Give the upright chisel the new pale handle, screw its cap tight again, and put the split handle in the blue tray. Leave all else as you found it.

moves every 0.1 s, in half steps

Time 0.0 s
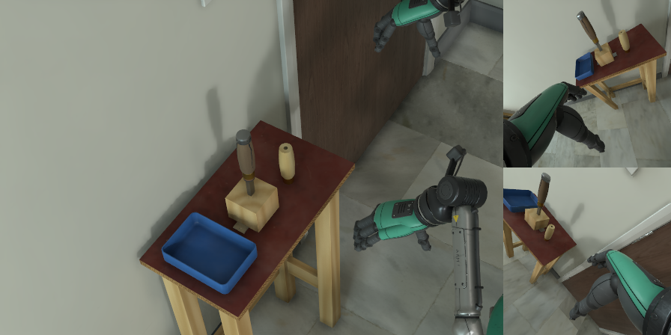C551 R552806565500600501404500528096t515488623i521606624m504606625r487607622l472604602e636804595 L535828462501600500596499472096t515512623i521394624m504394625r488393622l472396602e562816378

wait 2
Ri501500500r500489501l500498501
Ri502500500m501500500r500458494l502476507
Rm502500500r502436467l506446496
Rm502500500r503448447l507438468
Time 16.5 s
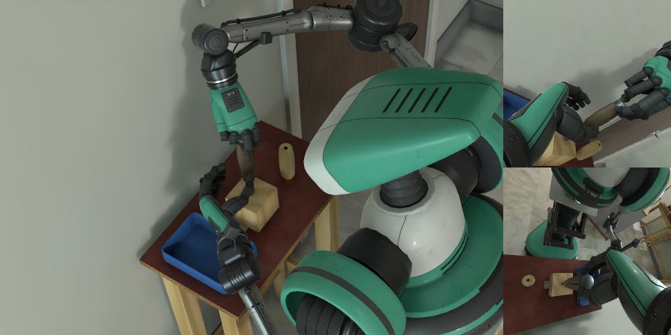C551 R467811516490599514549517414021t515529624i524564625m506566624r490542556l478542551e533777555 L461827505543500590590500457048t515485624i521422626m504421625r488421622l473419609e501863383

R503498501502390499500e453474461
R501498502502390499500e470442458
R502498503502398499500e481434458
R503498501502436499500e493456474
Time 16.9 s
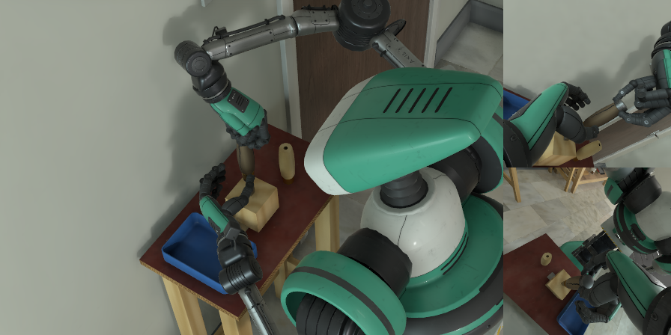C551 R467811516483598505592518466021t515529624i524564625m506566624r490542556l478542551e526768547 L461827504543500590590500457048t515485624i521422626m504421625r488421622l473419609e501863383

R503498501502476499500
hold
R500498500500500500500t499514496i499496499m500492498r499501499
hold
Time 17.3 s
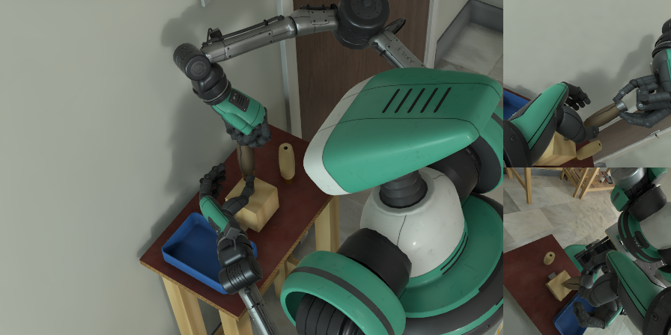C551 R467811516483599504596517476021t515529624i524564625m506566625r490543556l478542551e526766545 L461827505543500590590500457048t515485624i521422626m504421625r488421622l473419609e501863383

Rt499511497i499497499m500494498
Rt500504499i500498499m500498499r501500500
Rt500500499i501500500m500500499e501486495
R502498499500502500500t500499500i500501500m500501500
R502498499500510500500t500499500i500502500m500502500e504484495
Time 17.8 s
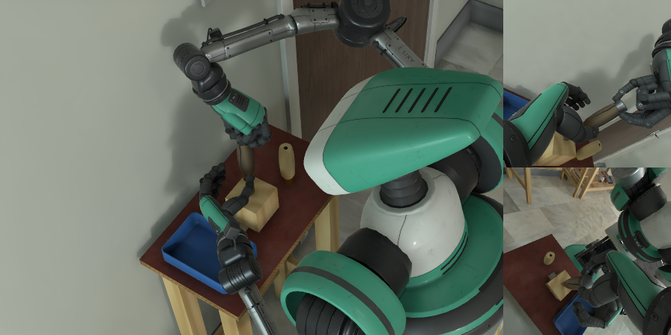C551 R467811516483599504595517475024t515527624i525565625m506567625r491543556l478542551e526764545 L461827505543500590590500457048t515485624i521422626m504421625r488421622l473419609e501863383

R501500497501546502500t500499500i499503500m500502500e516490507
R499500498501586502500t500498500i500503500m500503500r500499500
R499500498500606500500
R499500498500610500500e545500531
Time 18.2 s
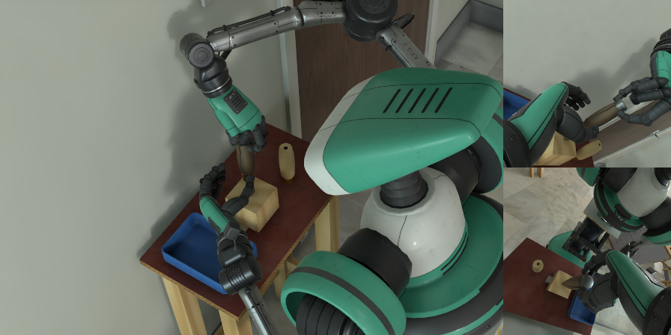C551 R467811516488598513569518430029t515525624i524568625m506570625r491542556l478542551e531763548 L461827504543500590590500457048t515485624i521422626m504421625r488421622l473419609e501863383

R499498498500612500500t500498500i500501500r499499503l500500502e557486529
R499498498498612501500i500501500r499499504l500499503
R497500499499610503500i500502500l501497504e566482523
R498500501501610502500r500499506l501498505
